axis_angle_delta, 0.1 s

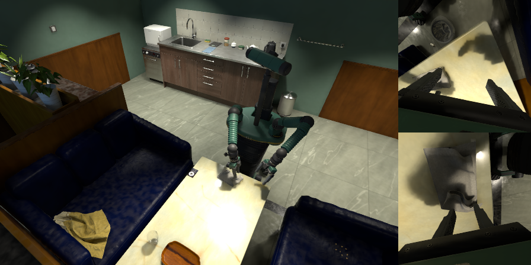R 587 59 781, 0 25 -97, -100 -1 0, 45. L 554 238 827, 30 -30 -91, 71 70 0, 110. Base. Camera 1658 349 2131, -65 -39 -65, -52 85 0

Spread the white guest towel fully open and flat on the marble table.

right position: 0.2 -3.5 0.4; rotation: 1.00 0.01 0.00 8.7
left position: 0.0 0.0 0.0; rotation: 0.99 0.04 0.15 0.1
base: 0.0 0.0 0.0
